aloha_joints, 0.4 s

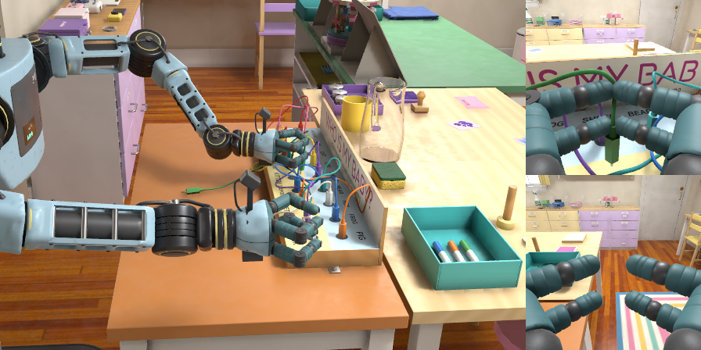R joints 108 84 -120 99 -40 -20 -139, 643 -459 225, 100 0 0, 0 -100 1, 19, tips 19 -18 109, 19 18 109, -19 18 109, -19 -18 109. L joints 92 25 -125 82 -23 -52 -136, 719 93 118, 98 -20 -1, -20 -98 0, 0, tips 19 6 108, 19 -7 109, -19 -8 109, -19 8 109. Torso joints 562. Base. Camera 461 -1283 696, 9 90 -42, 100 -9 2
[1.609, 0.436, -2.179, 1.433, -0.405, -0.904, -2.372, 0.00, 0.019, 0.006, 0.108, 0.019, -0.007, 0.109, -0.019, -0.008, 0.109, -0.019, 0.008, 0.109, 1.882, 1.464, -2.099, 1.732, -0.694, -0.345, -2.427, 0.17, 0.019, -0.018, 0.109, 0.019, 0.018, 0.109, -0.019, 0.018, 0.109, -0.019, -0.018, 0.109, 0.562, 0.000, 0.000, 0.000]

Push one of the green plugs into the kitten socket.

[1.619, 0.524, -2.201, 1.569, -0.442, -0.966, -2.380, 0.00, 0.019, 0.000, 0.104, 0.019, 0.003, 0.101, -0.019, 0.001, 0.101, -0.019, -0.002, 0.101, 1.883, 1.464, -2.099, 1.733, -0.692, -0.346, -2.430, 0.17, 0.019, -0.018, 0.110, 0.019, 0.017, 0.109, -0.019, 0.018, 0.109, -0.019, -0.019, 0.109, 0.562, 0.000, 0.000, 0.000]
